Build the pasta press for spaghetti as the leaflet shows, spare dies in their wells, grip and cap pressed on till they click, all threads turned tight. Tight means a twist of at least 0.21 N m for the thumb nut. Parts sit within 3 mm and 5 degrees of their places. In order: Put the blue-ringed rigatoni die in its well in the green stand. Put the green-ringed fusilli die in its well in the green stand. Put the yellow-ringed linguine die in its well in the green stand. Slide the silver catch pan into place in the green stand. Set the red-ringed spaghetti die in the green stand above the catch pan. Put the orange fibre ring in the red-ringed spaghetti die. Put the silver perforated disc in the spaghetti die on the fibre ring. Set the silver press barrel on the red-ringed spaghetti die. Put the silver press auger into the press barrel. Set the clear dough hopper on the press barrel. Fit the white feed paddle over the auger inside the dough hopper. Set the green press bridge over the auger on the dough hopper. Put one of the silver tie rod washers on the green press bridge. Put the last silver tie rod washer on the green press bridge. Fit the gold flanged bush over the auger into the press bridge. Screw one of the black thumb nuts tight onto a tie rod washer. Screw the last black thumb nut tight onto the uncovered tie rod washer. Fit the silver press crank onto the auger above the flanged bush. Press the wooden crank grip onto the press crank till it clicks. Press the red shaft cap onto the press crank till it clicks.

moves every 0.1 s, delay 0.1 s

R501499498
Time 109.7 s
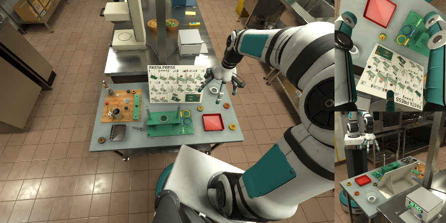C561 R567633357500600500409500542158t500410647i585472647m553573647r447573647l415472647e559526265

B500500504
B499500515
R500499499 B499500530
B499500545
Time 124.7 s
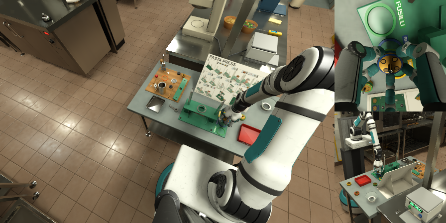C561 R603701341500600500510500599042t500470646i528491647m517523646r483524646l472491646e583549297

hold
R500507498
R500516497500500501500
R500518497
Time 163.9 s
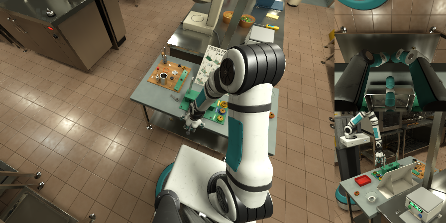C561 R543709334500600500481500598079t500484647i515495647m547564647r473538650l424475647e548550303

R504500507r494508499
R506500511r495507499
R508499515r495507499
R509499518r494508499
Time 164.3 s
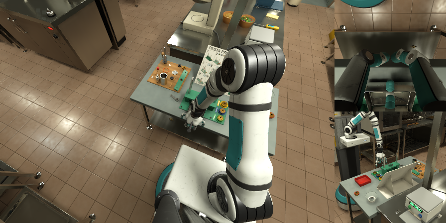C561 R545709339500600500481500598086t500484647i515495647m547564647r466546649l424475647e549551304

R509499518r494508498
R509499519r495507498
R509499518r495507498
R508499516r495507498
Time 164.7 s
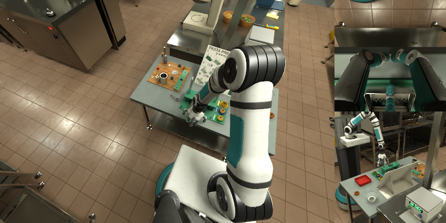C561 R549709347499600500481500598093t500484647i515495647m547564647r461554648l424475647e552553306

R506499512r497504499
R505499509
R504499506r500499500
R502499503r501499500
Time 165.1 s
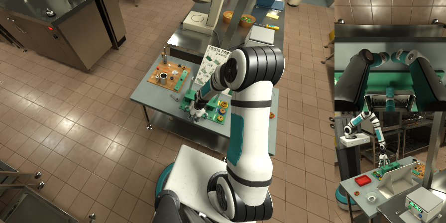C561 R551709352500600500481500598096t500484647i515495647m547564647r457559647l424475647e554555308

hold
hold
R499499495t500481499i522493500m476467500r519474500l539513500
R497499492
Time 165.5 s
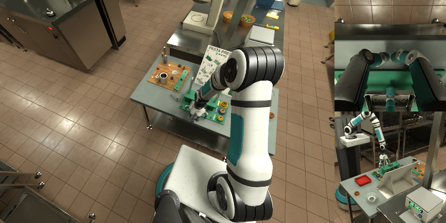C561 R551709353500600500481500598095t500483647i515495647m547563647r459557647l425476647e554555308

R498498493t500481499
hold
Rm497497499l504501499
R500498499
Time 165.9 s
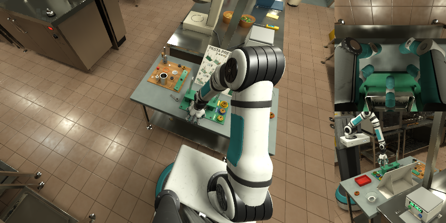C561 R551709351500600500481500598062t500462646i536488647m524532647r477532647l462488647e553554307

R501489499
R503478498
R512468496
R522464493
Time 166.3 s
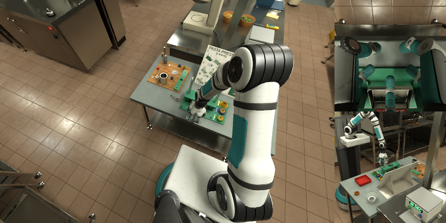C561 R553701350500600500481500598062t500461646i537488647m523532647r477532647l463488647e555548302

R533467491
R542473489
R547480489
R549484489
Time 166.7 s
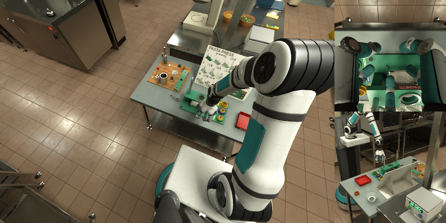C561 R569689346499600500481499598062t500461646i537488647m523532647r477532647l463488647e563540292

R550488490
R551490491
R552493493
R552495494
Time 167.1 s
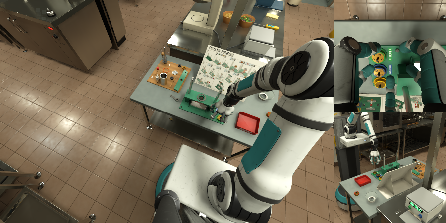C561 R588686343499600500481499598062t500461646i537488647m523532647r477532647l463488647e570539288

R552496495
R552497497
R552499498
R553500499
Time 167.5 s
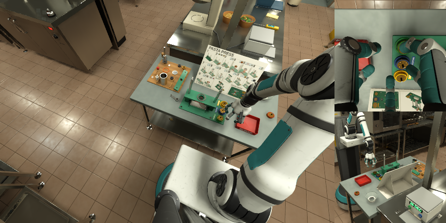C561 R610684341499600500481500598062t500461646i537488647m523532647r477532647l463488647e580540287

R552501500
R552502502
R552503504
R552504505
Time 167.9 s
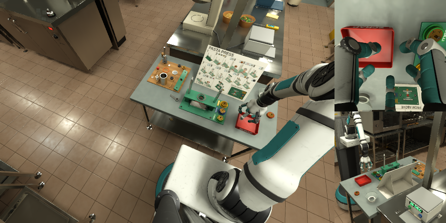C561 R635686342499600500481500598062t500461646i537488647m523532647r477532647l463488647e594547288

R551505506
R551506507
R550507509
R550508510500501499500
